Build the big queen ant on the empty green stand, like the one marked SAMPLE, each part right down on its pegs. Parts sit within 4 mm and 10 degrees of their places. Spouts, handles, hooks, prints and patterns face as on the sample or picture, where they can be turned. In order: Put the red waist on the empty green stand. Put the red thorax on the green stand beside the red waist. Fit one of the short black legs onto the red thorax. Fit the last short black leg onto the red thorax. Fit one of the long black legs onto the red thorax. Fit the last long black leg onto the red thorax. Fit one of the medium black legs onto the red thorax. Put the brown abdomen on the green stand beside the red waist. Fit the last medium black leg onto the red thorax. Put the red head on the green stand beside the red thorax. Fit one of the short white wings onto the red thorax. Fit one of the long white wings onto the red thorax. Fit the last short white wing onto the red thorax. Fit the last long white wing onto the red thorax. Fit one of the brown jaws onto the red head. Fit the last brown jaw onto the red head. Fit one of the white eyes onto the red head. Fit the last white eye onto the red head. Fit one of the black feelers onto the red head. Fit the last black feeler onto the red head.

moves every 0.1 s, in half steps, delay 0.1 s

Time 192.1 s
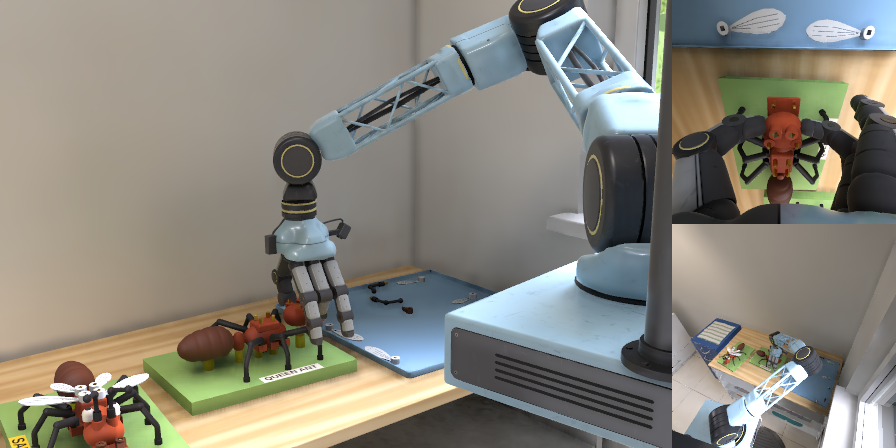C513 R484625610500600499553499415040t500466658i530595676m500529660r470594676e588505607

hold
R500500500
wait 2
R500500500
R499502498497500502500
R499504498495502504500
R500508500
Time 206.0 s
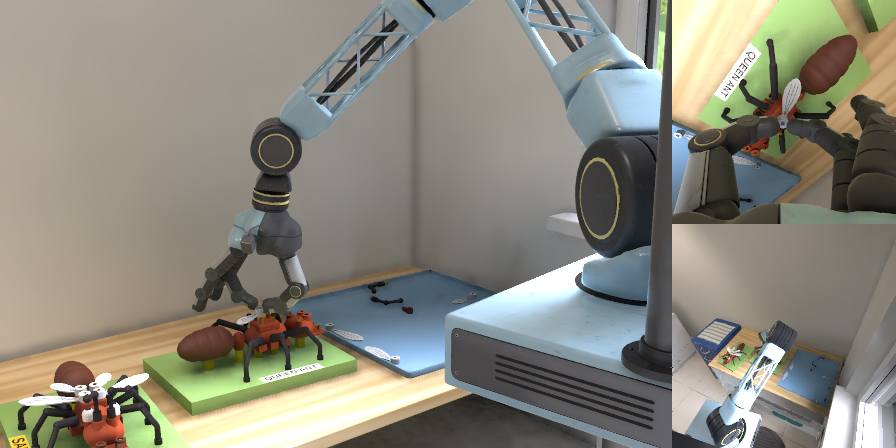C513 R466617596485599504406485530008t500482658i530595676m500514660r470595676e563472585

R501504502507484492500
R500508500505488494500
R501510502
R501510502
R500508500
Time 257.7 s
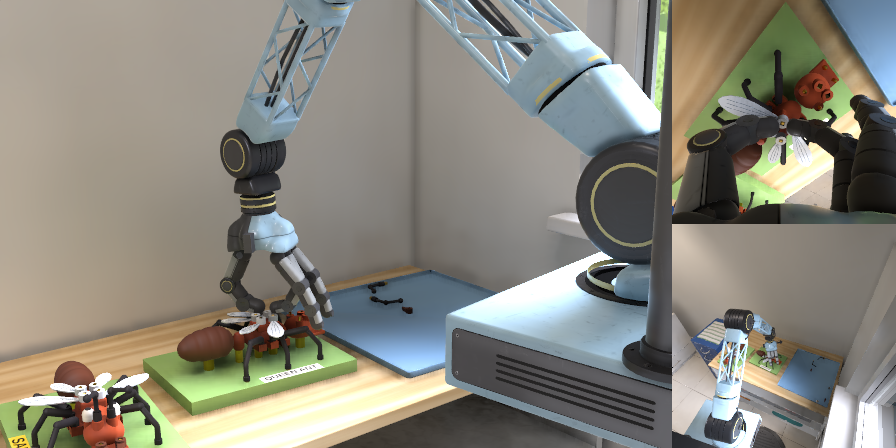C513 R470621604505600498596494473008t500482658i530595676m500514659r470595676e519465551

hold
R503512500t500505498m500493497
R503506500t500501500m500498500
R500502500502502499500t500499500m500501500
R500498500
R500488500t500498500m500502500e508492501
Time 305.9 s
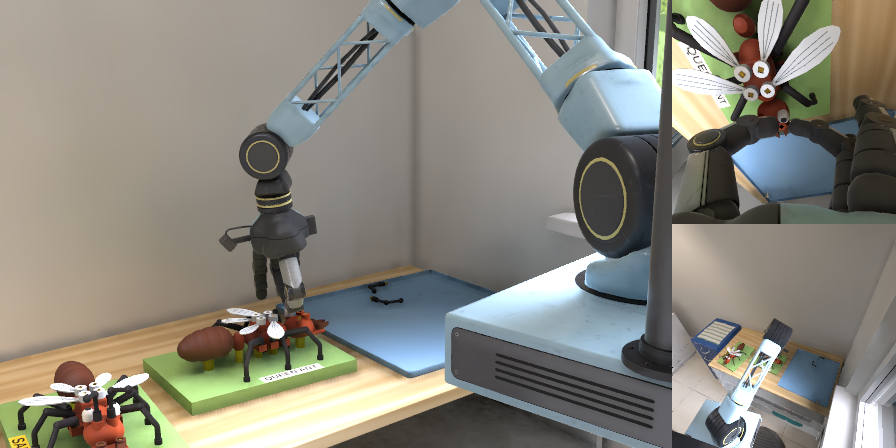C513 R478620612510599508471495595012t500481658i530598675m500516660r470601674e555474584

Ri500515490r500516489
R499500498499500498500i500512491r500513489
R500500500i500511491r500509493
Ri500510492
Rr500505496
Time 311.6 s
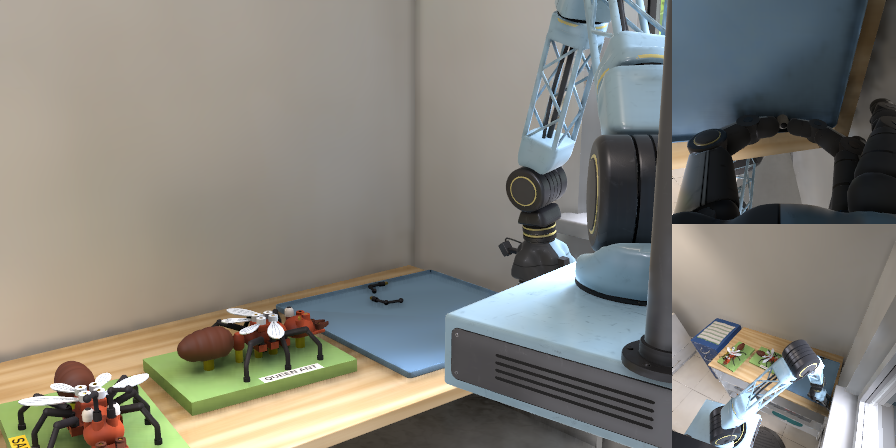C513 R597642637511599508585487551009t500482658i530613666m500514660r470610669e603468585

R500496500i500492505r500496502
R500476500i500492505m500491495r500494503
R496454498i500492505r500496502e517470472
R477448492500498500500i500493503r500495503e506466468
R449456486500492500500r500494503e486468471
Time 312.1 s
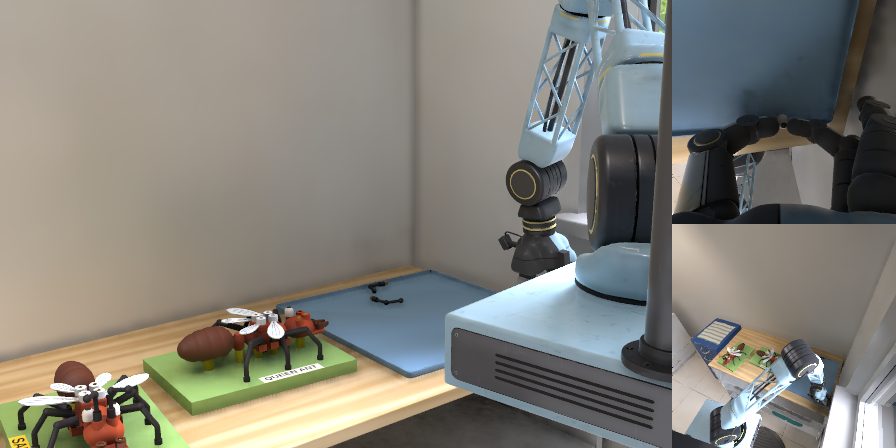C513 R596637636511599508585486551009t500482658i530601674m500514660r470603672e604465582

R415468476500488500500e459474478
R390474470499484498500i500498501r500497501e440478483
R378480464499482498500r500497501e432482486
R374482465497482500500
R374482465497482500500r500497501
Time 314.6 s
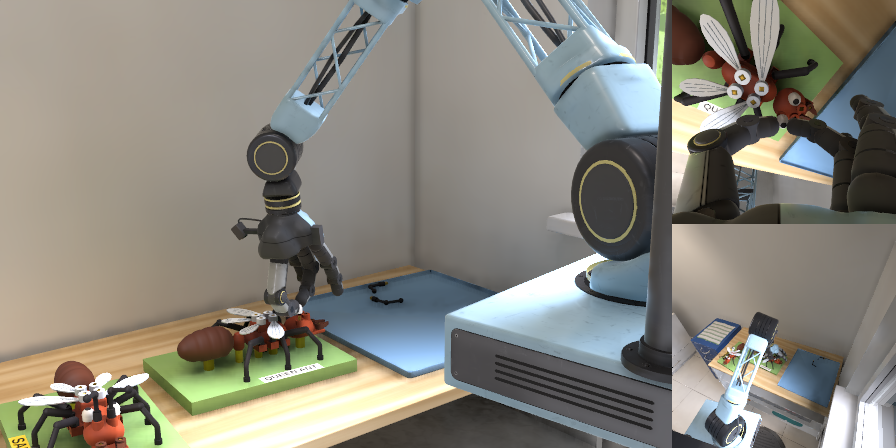C513 R482620605509599511543486589009t500482658i530595676m500514660r470594676e547464571

hold
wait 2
R503502500
R504506499
R504508499
R502510499501500502500
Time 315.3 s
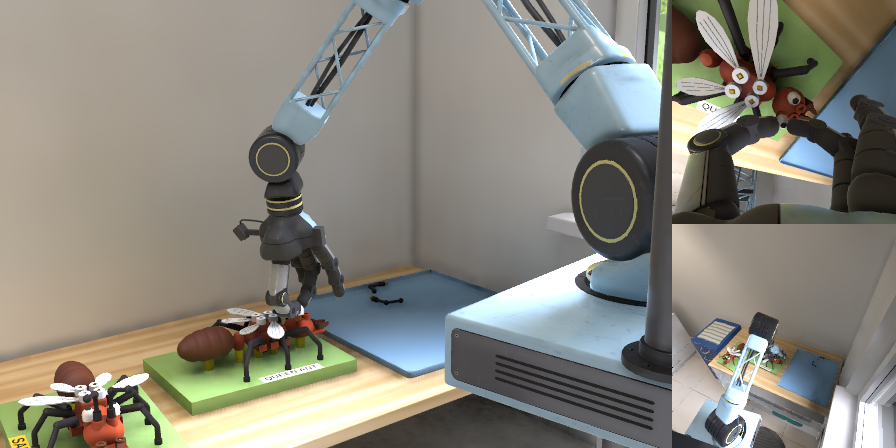C513 R483621605509599511543486589009t500482658i530595676m500514660r470594676e547464571

R502512499502500503500e501502504
R502512499504500505500
R502512499503500508500
R502514499
R502514499
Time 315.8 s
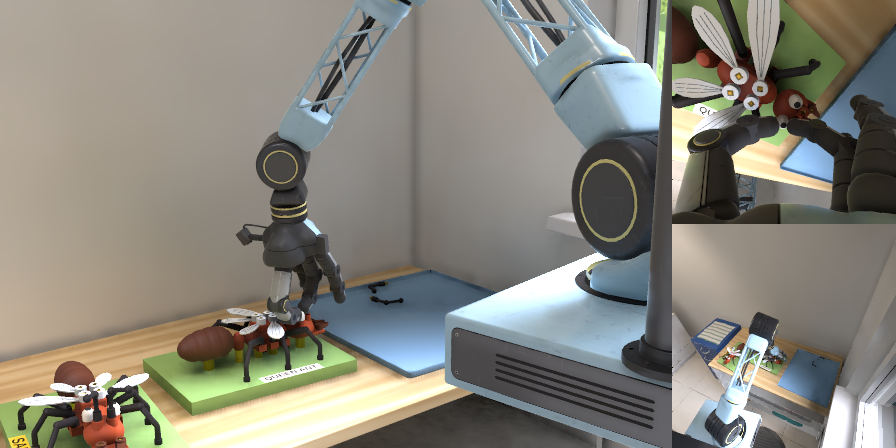C513 R483623605505599513544486589009t500482658i530595676m500514660r470594676e547464572

R500514500
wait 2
R501506502
Rt500505498m500493498
R501504502t500502499m500498499
R501502502t500499500m500501500
R501500502
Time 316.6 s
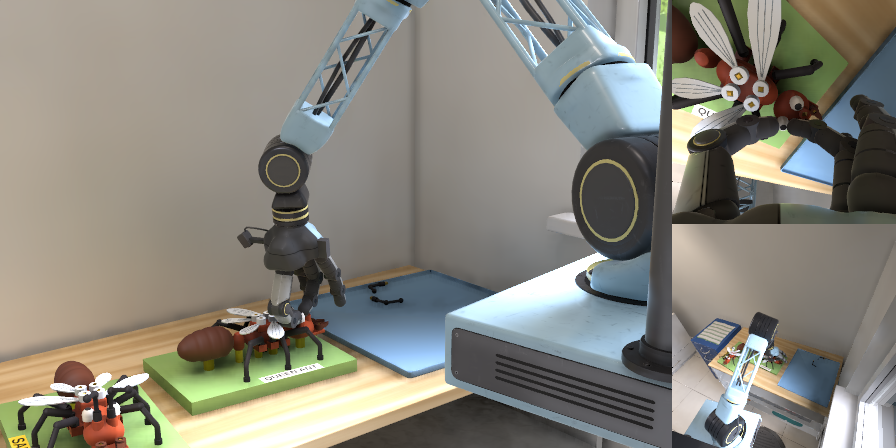C513 R483624605505599513544486589009t500481658i530595676m500514659r470594676e547464572

R501498502t500499500
R500486500t500498500m500501500
R500474500t500497500m500503500
R500468500i500502499r500502499
R500470500t500499500i500515492m500503501r500515492
R498482501i500517491r500517491
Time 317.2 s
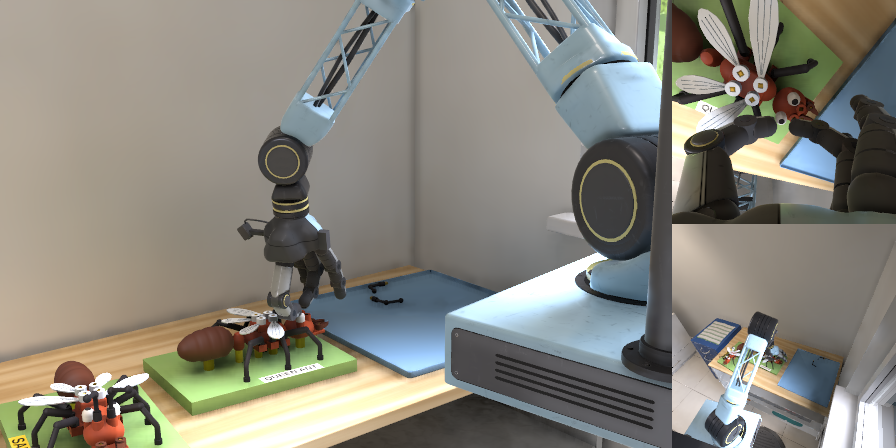C513 R483620605505599513544486589015t500479658i530595676m500517659r470595676e548462570

Ri500516490r500517490
R500500500i500516489r500515489
Ri500513490r500513490
Ri500510492r500510492
hold
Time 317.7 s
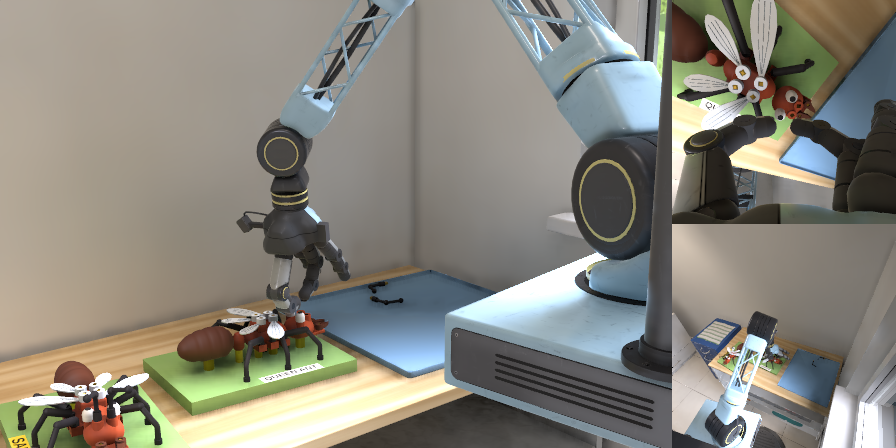C513 R483618605505599513544486589017t500478658i530621661m500518660r470618662e549460569

R501498502500498500500t500502500i500503497m500499500r500503498
R503484510500492500500t500502499i500502498m500497499r500501500
R509472526499484498500t500501500i500503497m500499500r500501500e535496514
R520482557496464498500t500501500i500505496
R531500584493444498500
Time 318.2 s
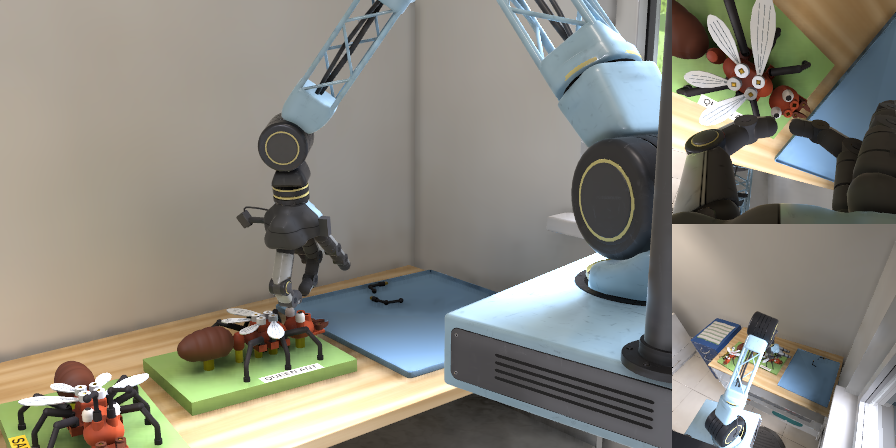C513 R484615607504599513539486591014t500480657i530621660m500516659r470625657e552460570

R534516602492434499500i500503497
R534518602493434500500e577558577
R535520601496434501500e577564573
R534520599496434501500e573566565
R533522598497434500500e568570561
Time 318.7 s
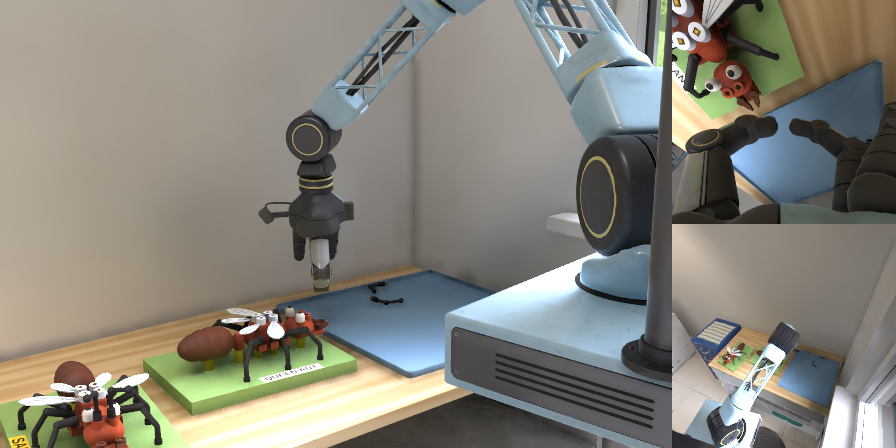C513 R492617631500600509485491599013t500480658i530625657m500517660r470624658e571472587

R533520598498436501500e565572557
R535520596500436503500e563574551
R533520595500436503500e558578547
R532520593500436503500
R532520593500438503500
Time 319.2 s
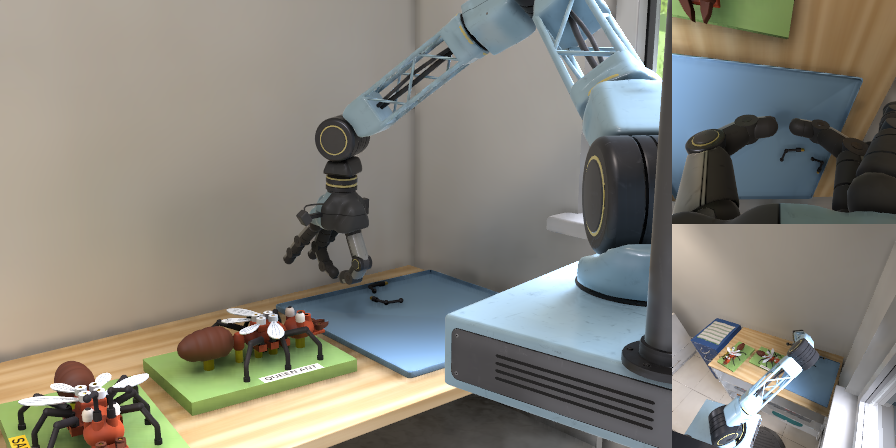C513 R501622656495600505434493574013t500480658i530625657m500517660r470624658e588491601

R532520593501438504500
R531520592501438504500e533584530
R530520590502440503500e528586527
R529518588504440505500e515582524
R529518588504440505500e504578519
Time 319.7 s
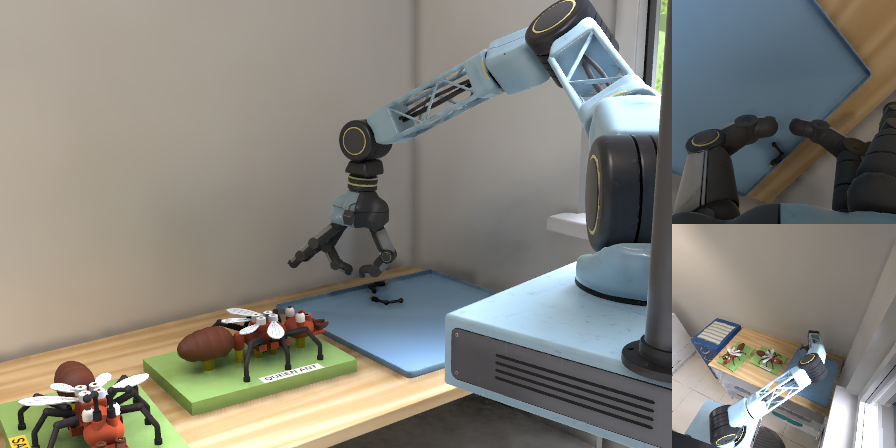C513 R509627679490600500405491528013t500480658i530625657m500517660r470624658e597513610

R529518586504444505500
R525522571504454505500
R518520554505464504500
R512518536504474502500
R505516524504484502500
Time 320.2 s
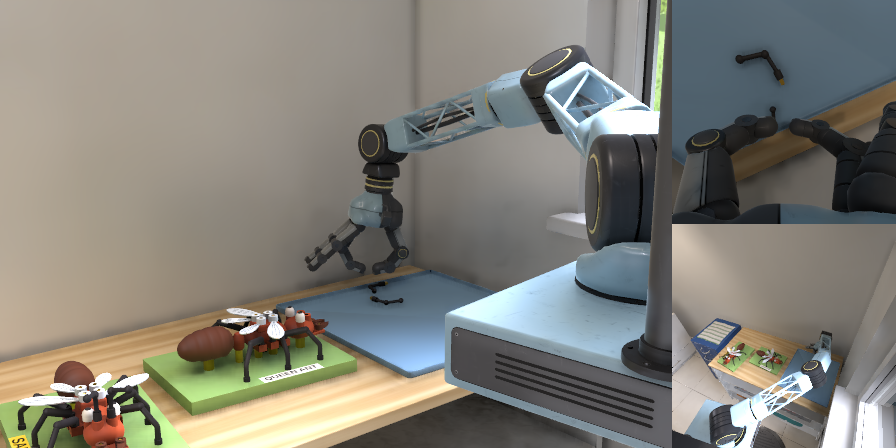C513 R516632699486599497402486484013t500480658i530625657m500517660r470624658e595531614

R503516510
R502512503
R500506500
R500502500500500500500
hold
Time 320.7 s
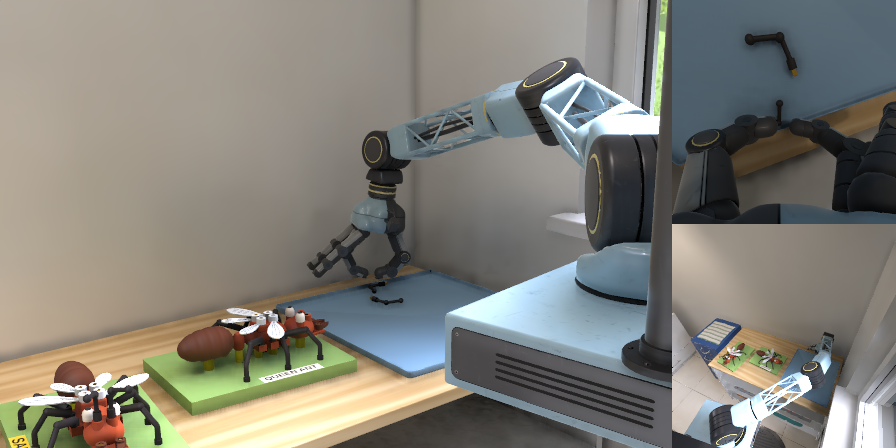C513 R517636702486599497404485477013t500480658i530625657m500517660r470624658e594535615

hold
hold
R500514503
R501530504
R500540503499498498500
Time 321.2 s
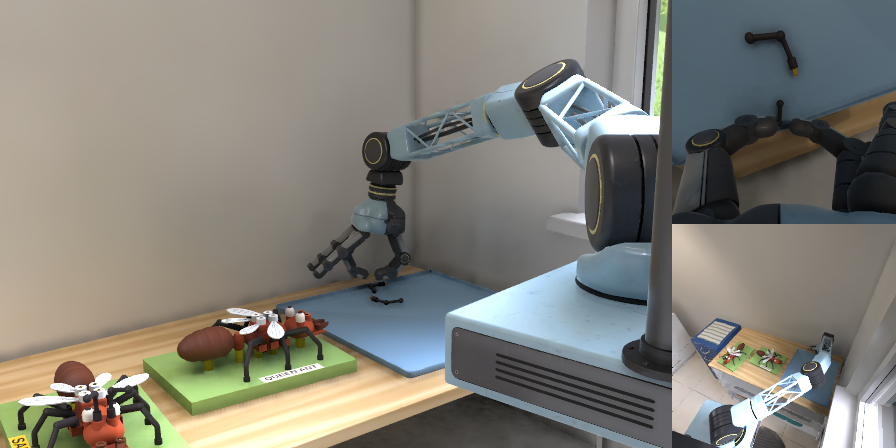C513 R517637702486599497404485477013t500480658i530625657m500517660r470624658e594536615

R500534500e496528501
R500518500
R500506500
hold
Rt500501501m500499501
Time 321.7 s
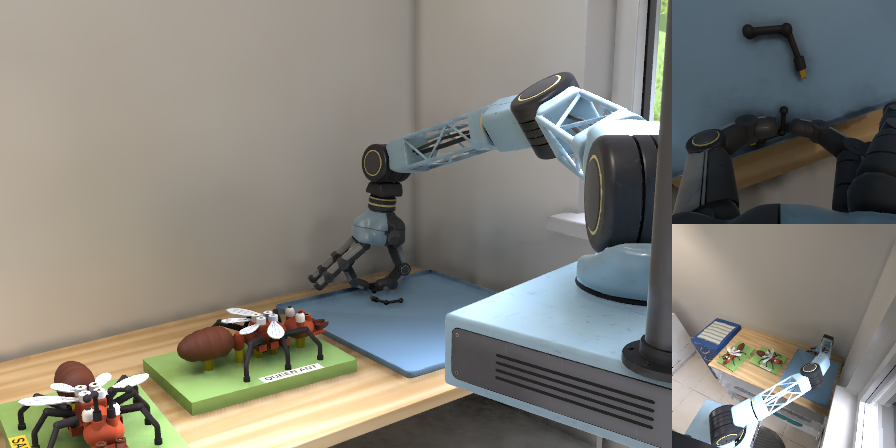C513 R517643703486599497404486476013t500481657i530625657m500517660r470624658e592541615

Rt500504501m500496501
Rm500495500
Rt500504500m500495499
Rt500504500m500494499
Rm500495500
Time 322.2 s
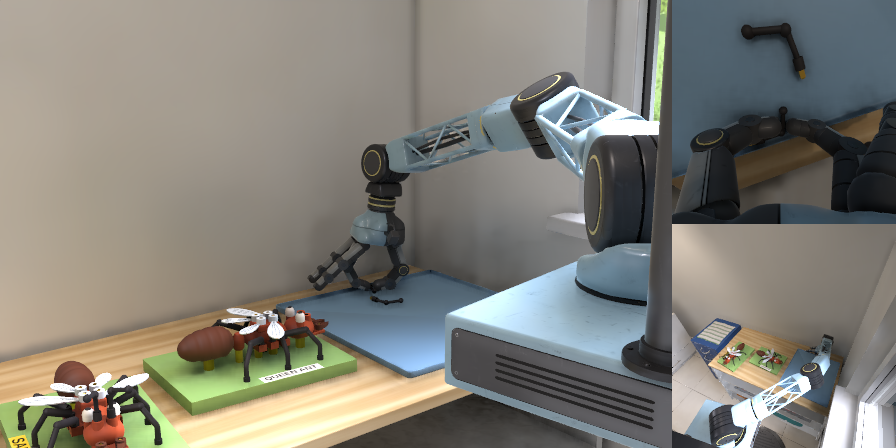C513 R517643702486599497404486476004t500485658i530625657m500512660r470624658e592541615

Rt500503500m500495500
Rt500499500m500499500
Rt500501498i500497502m500496497r500499500
Rt500503498i500495504m500495497r500498501
Ri500495504r500498501
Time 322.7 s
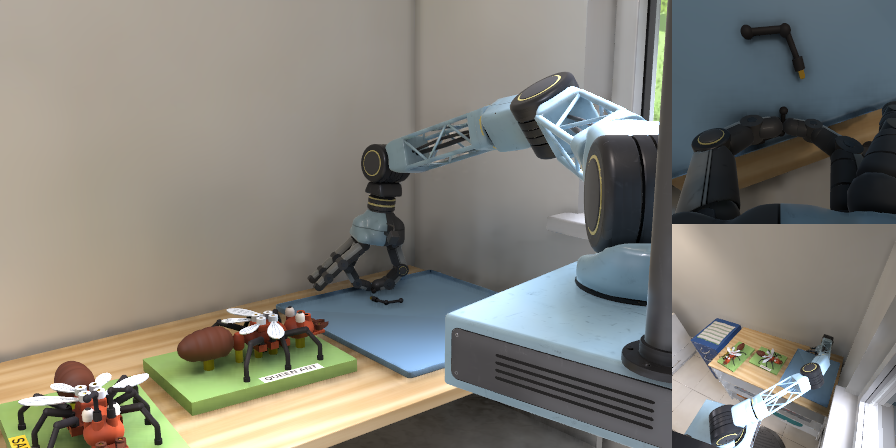C513 R517643702486599497404486476000t500486657i530623658m500508659r470622660e592541615

Ri500497503r500501499
Ri500497503
R502498499r500504497
R505476494
R509448486
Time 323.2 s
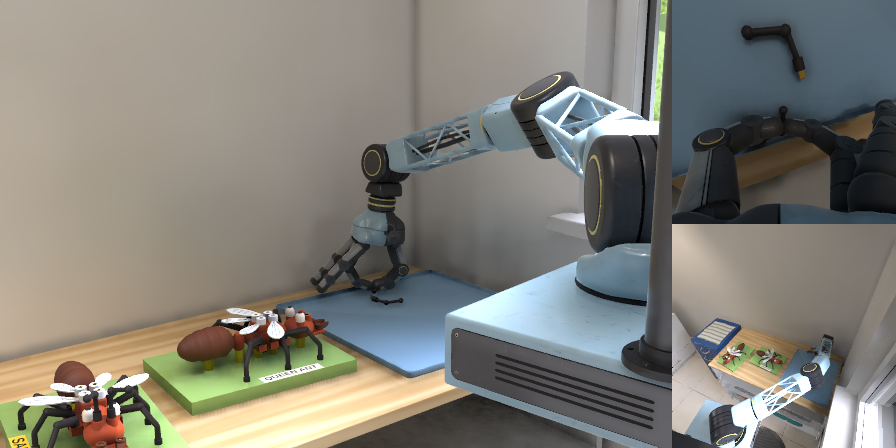C513 R517643702486599497404486476000t500487657i530618663m500508660r470618663e592541615

R515428464500498500500t500503499i500498501m500495498r500501499
R516430438499494498500m500494497
R499444411494486495500t500504498i500497502m500493496r500499501e544434485
R476456391491478492500t500505498m500492496r500498501e520444487
R456470381488472491500t500505497i500497502m500491495r500498502e497454490
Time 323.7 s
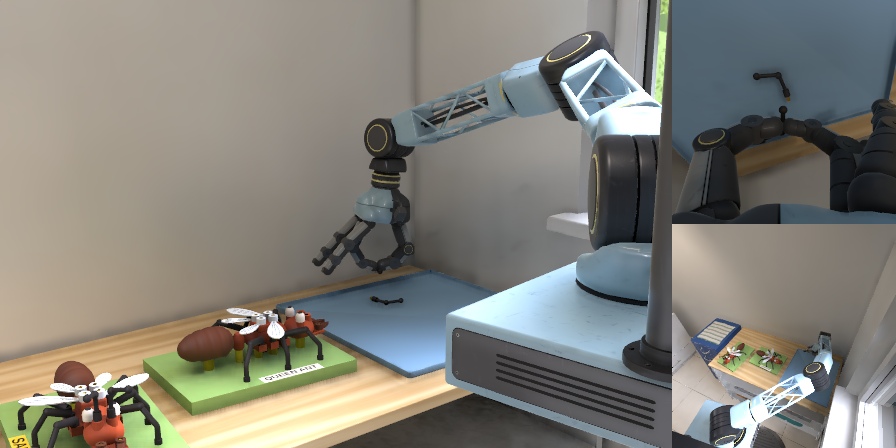C513 R519627687489599494405488470000t500487658i530615664m500508660r470619662e602525612

R449474378487470490500e481460492
R446476378486470491500t500507497i500497502m500490494r500496503e474470495
R445478379484470492500t500507496m500489493r500498501e469476496
R446478378484470492500e465480496
R447480380484470492500t500508495i500498502m500487492r500497502e463486498
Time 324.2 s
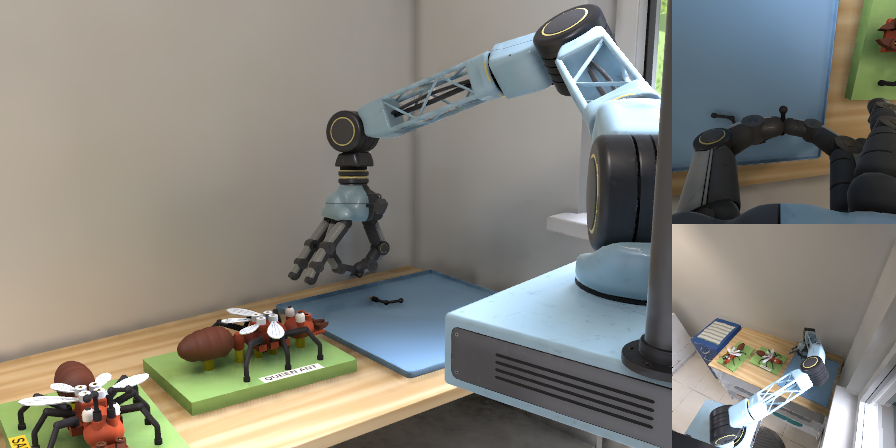C513 R506621657499599483415490448000t500487658i530612667m500508660r470615665e599514610

R445478379482472493500i500497502r500494504e459490498
R445478379481472494500t500509495m500486491e456492498
R445478379482472496500i500497502m500485491r500495503e452496499
R445480379482472496500e450502500
R445480379482472496500t500510494i500498501m500484489r500497502e447504500
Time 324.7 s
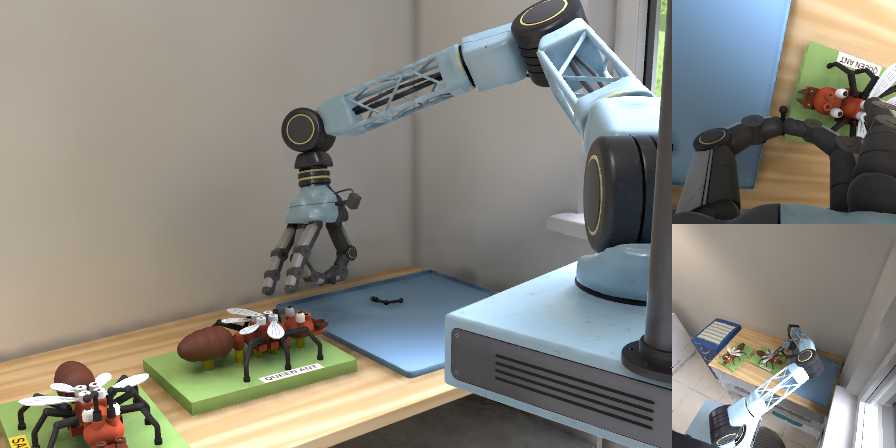C513 R492615626510595471430486430000t500487658i530608669m500508660r470609669e590510609

R445480379480472497500i500497501m500483489r500497502e443510500
R445478379479472498500e440514500
R445478379479472498500t500511493i500498501m500482488r500497502e440520500
R446480381479474498500i500498501m500481487e436520498
R446480381479474498500e435522496
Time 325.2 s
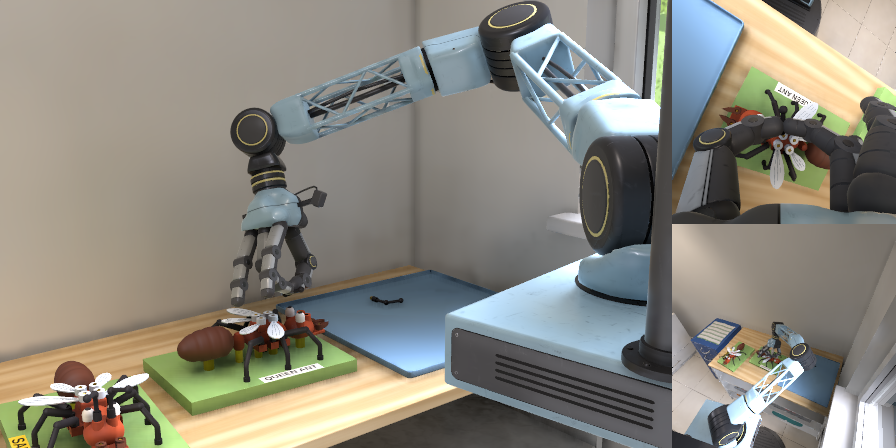C513 R478610595520590460449475418000t500487658i530605671m500508660r470605671e576512609

R447480382478474501500t500512492i500497502m500480486r500497501e434524495
R446480381478476501500e432528493
R447484380477476502500t500513492i500497502m500478485r500497501e428534491
R447492382477476502500e424540489
R451520392478478501500t500514491i500497501m500477484r500498501e423552487
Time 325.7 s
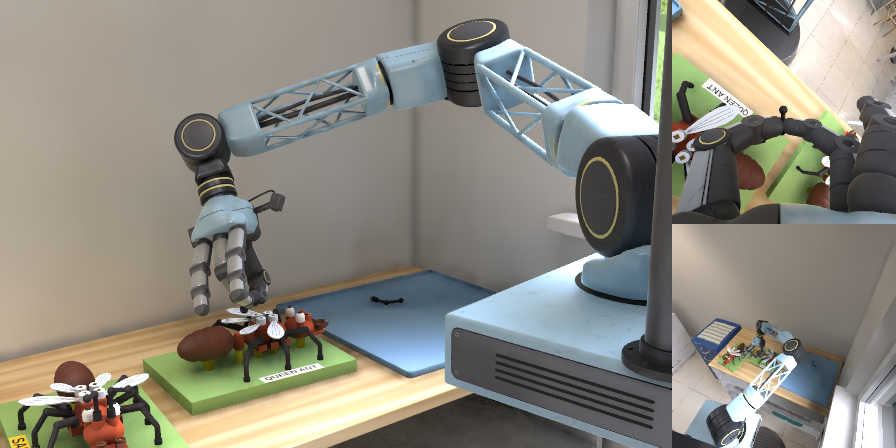C513 R465605564529581450469459414000t500487658i530601673m500508660r470601673e558518607

R457552402480482503500e427570489
R470582433486488501500t500515490i500497501m500476482r500497502e445578494
R484594462491494502500e466574498
R494586485t500516489i500498502m500475481r500497502
R499568496
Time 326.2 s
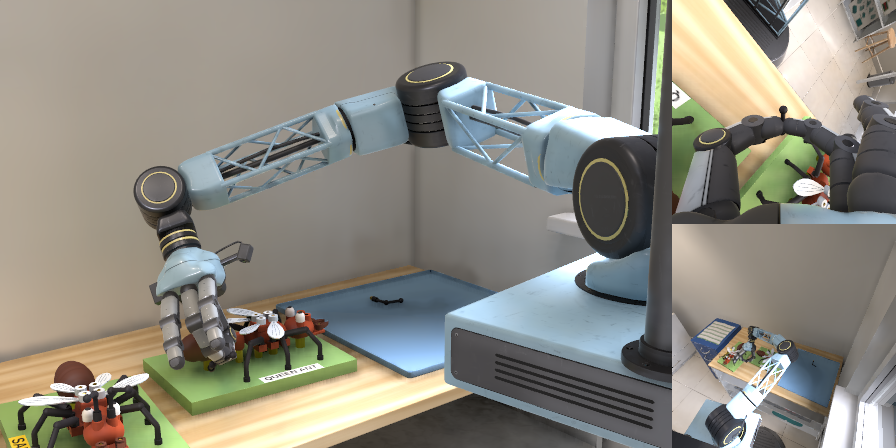C513 R457622546535575444479448417000t500487658i530598674m500508660r470598675e542534605

R500548500i500497502m500474480r500497501
R501534502
R501524502
R500516500
R500508500
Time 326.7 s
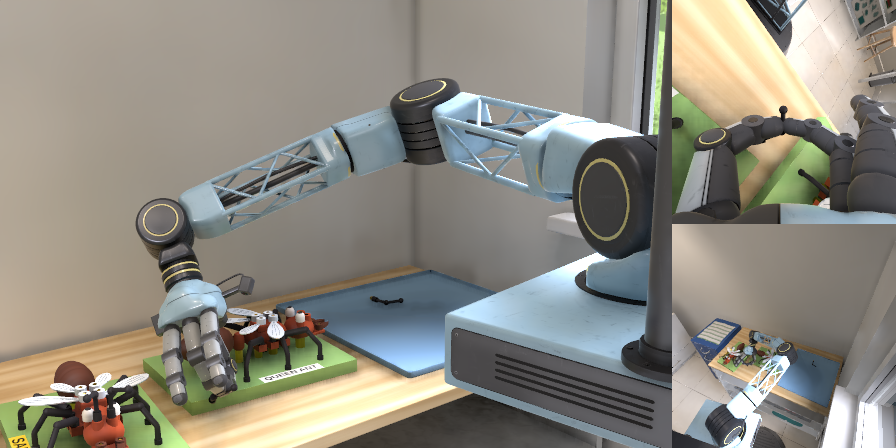C513 R456632546535575444479448417000t500487658i530595676m500508660r470595676e540541605

hold
hold
hold
hold
R498498511500494507500
R497494522502486513500e511498504
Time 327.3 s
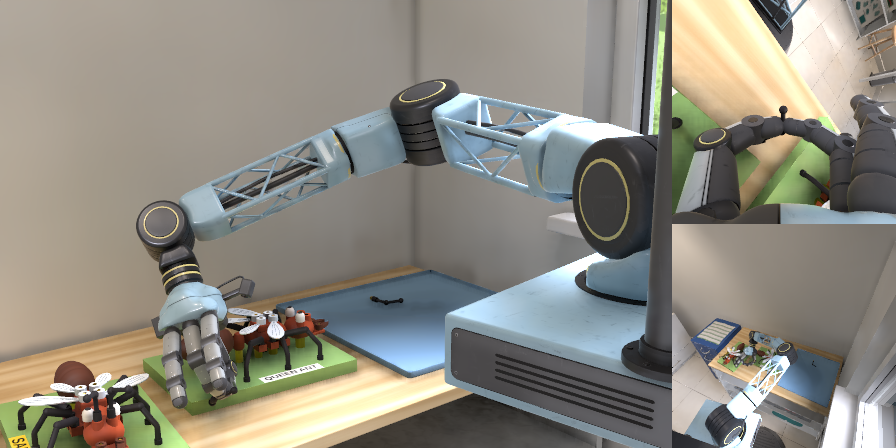C513 R456633546535575444480448417000t500487658i530595676m500508660r470595676e540542605

R502490526509476526500e524484509
R508490524516468535500
R512490523523466540500
R512492523527468540500
R508496521532472536500
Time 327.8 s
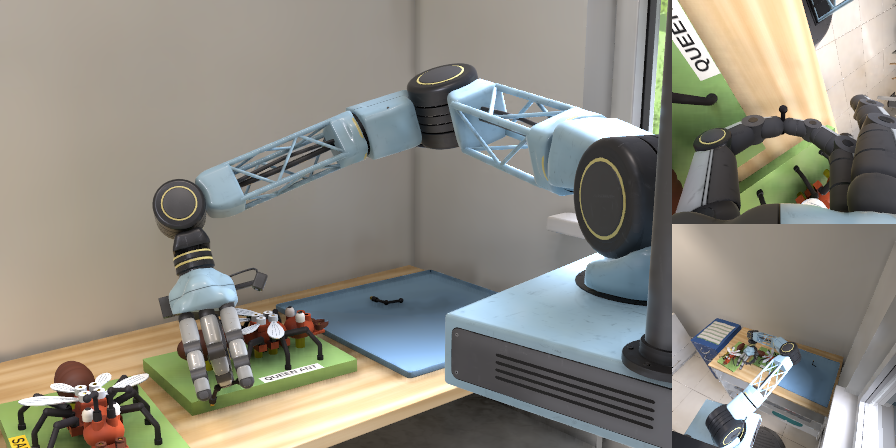C513 R458631553524589462514458410000t500487658i530595676m500508660r470595676e546535607

R506498518532474533500e533442500
R505500516530478527500e522448496
R504500515527484522500e516456495
R500498507518490514500e506470495
R500500503
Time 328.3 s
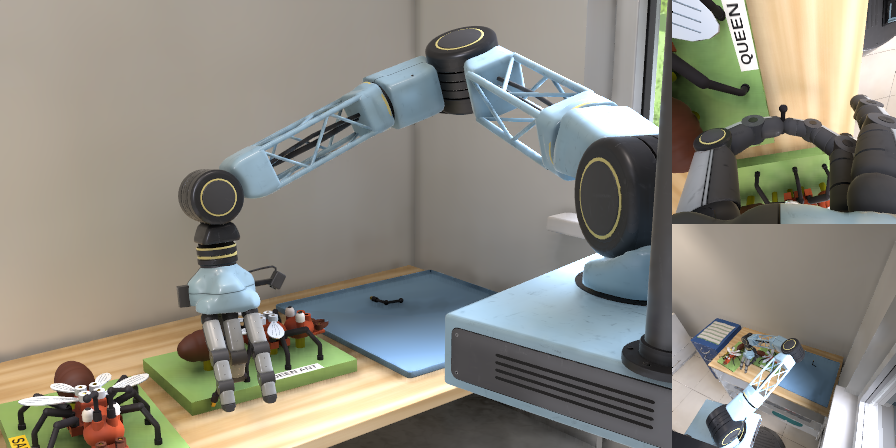C513 R459631557506599490539489408000t500487658i530595676m500508660r470595676e554521607

hold
hold
hold
hold
hold
R506480491
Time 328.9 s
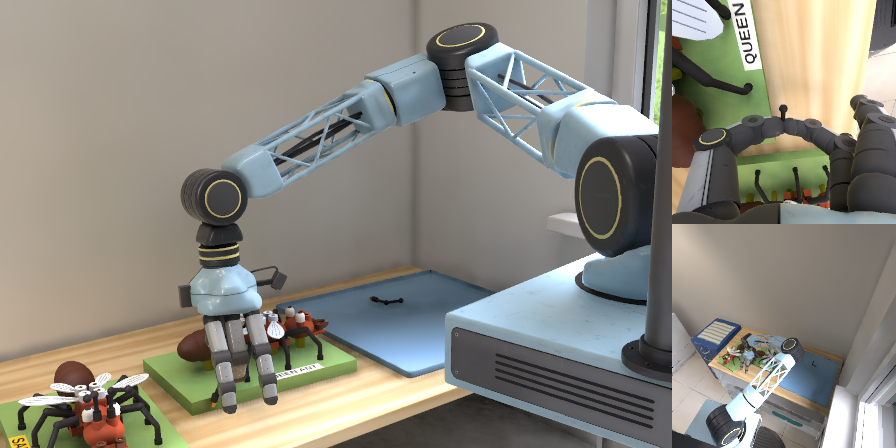C513 R458631558505600491540490409000t500487658i530595676m500508660r470595676e554520607

R512458486
R517430500499502498500e526458495
R522416526499506496500e542458499
R534416562496510491500e558466504
R548428591492516486500e568472507
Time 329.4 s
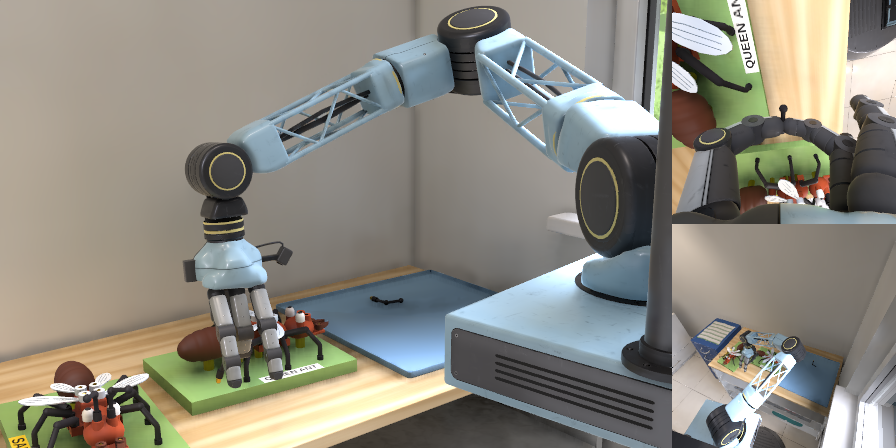C513 R462619558506599491538490408000t500487658i530595676m500508660r470595676e559512606

R558442611491520482500e570480507
R561452619491520482500e562486506
R563458618493520480500e554492505
R563462618493520480500e542494503
R561474615494518479500e531496502
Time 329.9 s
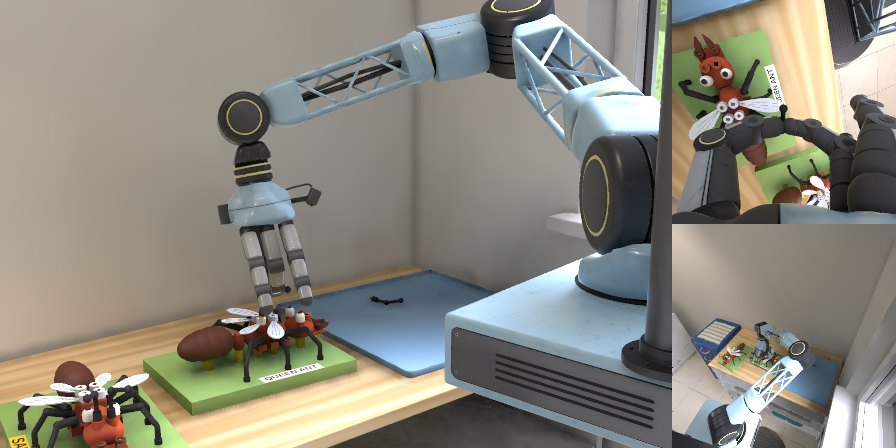C513 R476604584517597482521479404000t500487658i530595676m500508660r470595676e576507607

R557488607496518481500e520502503
R544512582498514484500e509514506
R530532553499508488500
R514540525
R504534509
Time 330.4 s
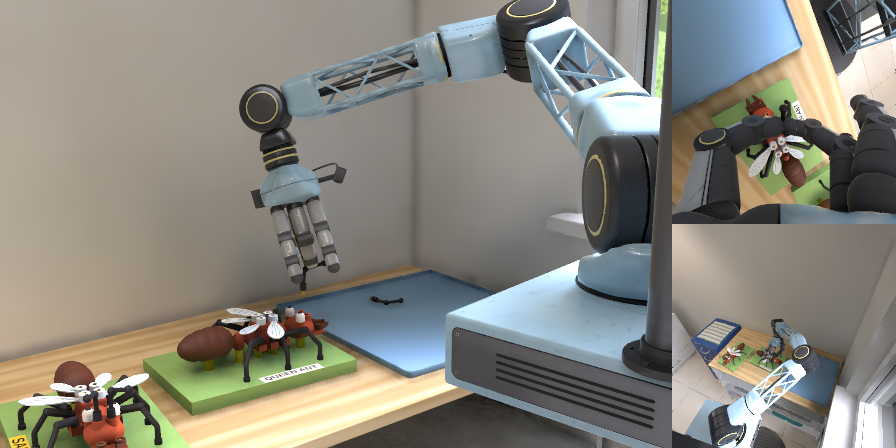C513 R489603607527593475505473404000t500487658i530595676m500508660r470595676e582509609

R501524502502500499500
R499518498
hold
hold
hold
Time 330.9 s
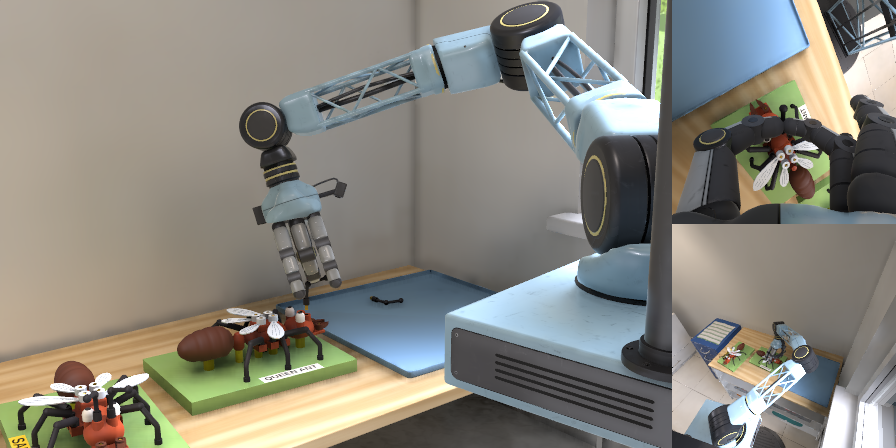C513 R490609608528593475504473404000t500487658i530595676m500508660r470595676e580512609

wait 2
R503502500500500503500
R505504504499500506500
R505508504498500507500
R502510503
R500512500
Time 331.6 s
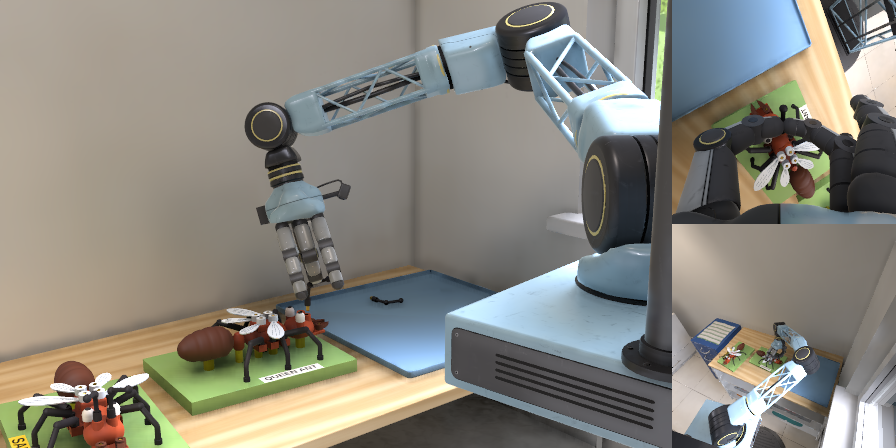C513 R490610609525593475505473404000t500487658i530595676m500508660r470595676e583513610

R500510500
R500508500499502498500
R500506500
hold
hold
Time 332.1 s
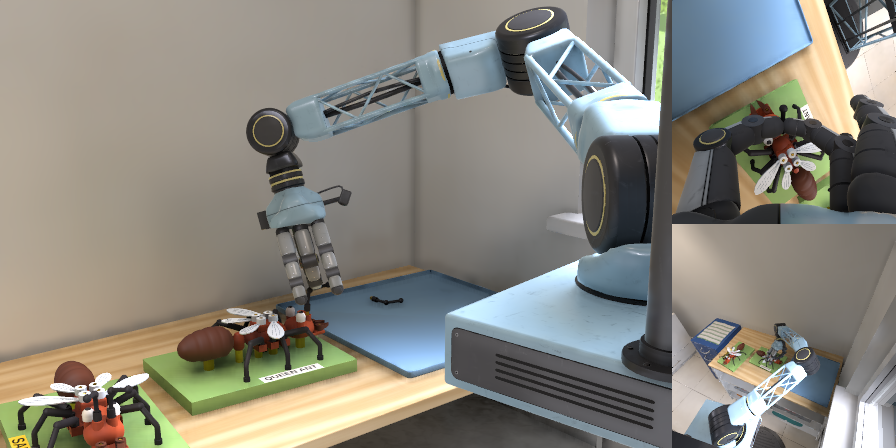C513 R490612609525593473504472404000t500488658i530595676m500508660r470595676e583514610

hold
R500502500
R498504501499502496500
R496508501498506494500
R496512501498506494500e485518504
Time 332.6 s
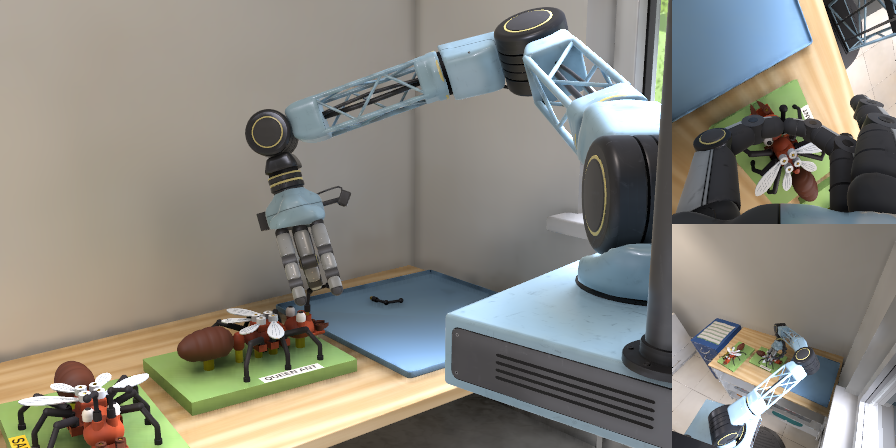C513 R490612609526593473503471404000t500488658i530595676m500508660r470595676e582514610

R496512501498506497500
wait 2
Rt500515491m500475481
Rt500507496m500487492
R500502500t500499500m500499500
Rm500501500
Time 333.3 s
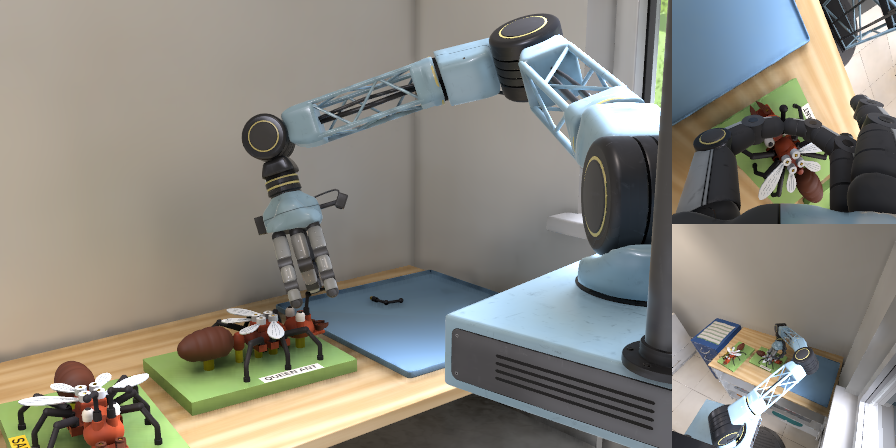C513 R490614609527592471499470405000t500488658i530595676m500508660r470595676e580517611

Rt500499500
Rt500499500m500502500
R500498500t500498500m500502500
R497486502t500494500i500504498m500506500r500504498
R494474505t500492500i500516491m500509500r500515492
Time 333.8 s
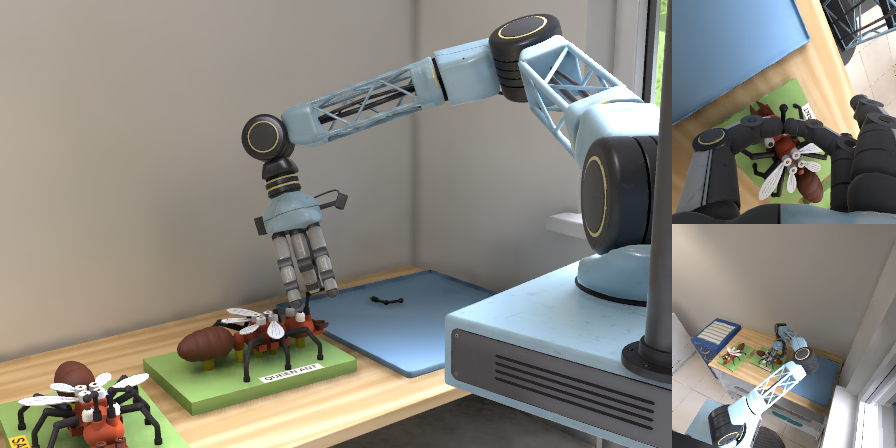C513 R489614609527592471499470405001t500486658i530595676m500510660r470595676e580517611

R495470504t500495500i500520488m500507500r500520489
R497472502i500519488r500519488
R498482501i500515489r500515490
R500492500i500510492r500510492
Ri500507494r500507494
